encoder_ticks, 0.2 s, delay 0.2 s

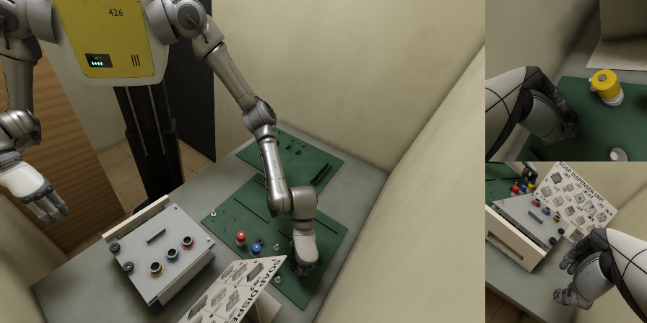R joints 2 24 -21 136 31 -83 -2, 466 -163 214, 6 6 -100, 73 68 9, 33, tips 15 26 135, 25 75 135, 6 76 135, -11 76 131. L joints 18 38 -19 67 39 -41 6, 655 503 24, 1 0 -100, -100 1 -1, 11, tips 15 -32 135, 16 -71 137, 7 -47 80, -11 -43 71. Torso joints 927. Base. Camera 916 234 752, -72 18 -67, 19 98 6
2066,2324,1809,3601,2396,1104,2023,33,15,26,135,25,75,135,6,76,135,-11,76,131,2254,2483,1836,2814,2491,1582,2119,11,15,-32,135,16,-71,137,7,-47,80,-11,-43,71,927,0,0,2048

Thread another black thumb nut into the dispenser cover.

2066,2324,1809,3601,2396,1104,2023,33,15,26,135,25,75,135,6,75,135,-11,76,131,2241,2498,1845,2868,2480,1544,2144,0,17,-51,129,19,-51,130,7,-47,76,-11,-43,68,927,0,0,2048
